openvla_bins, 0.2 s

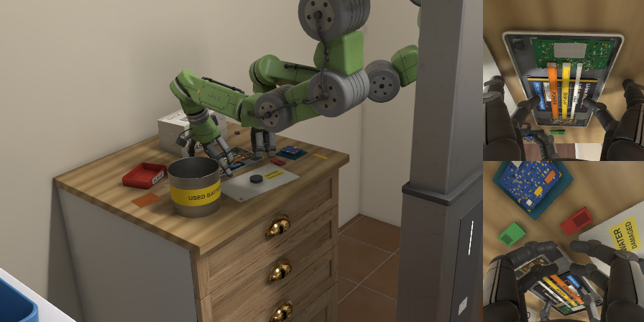R 60 -17 1745, -3 91 42, 13 42 -90, 16, tips 19 -16 130, 18 16 131, -18 16 131, -18 -16 131. L -75 5 1728, 27 80 54, -64 -27 72, 126, tips 19 90 138, 18 -90 139, -18 -45 148, -18 39 146. Base. Camera 1628, -6 -91 -41

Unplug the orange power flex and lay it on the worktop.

113 130 129 128 103 118 33 128 128 128 128 128 128 128 128 128 128 128 128 128 128 128 128 128 128 255 128 128 128 128 128 128 128 133 125 128 128 128 128 128 128
